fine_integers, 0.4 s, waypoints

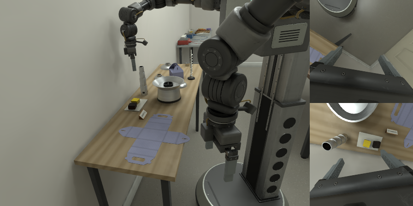R 565 -383 243, 0 0 -100, 0 100 0, 110. L 384 423 192, 0 0 -100, 0 100 0, 110. Base. Camera 573 798 576, -9 -89 -45, -99 14 -9
56475,-38269,24342,-4,-31399,27,11000,38369,42314,19202,0,31404,-43,11000,0,0,0

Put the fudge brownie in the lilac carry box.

56469,-38546,24229,-1,-31404,-7,11000,38530,42092,19231,2,31417,-2,11000,-1693,-78,940
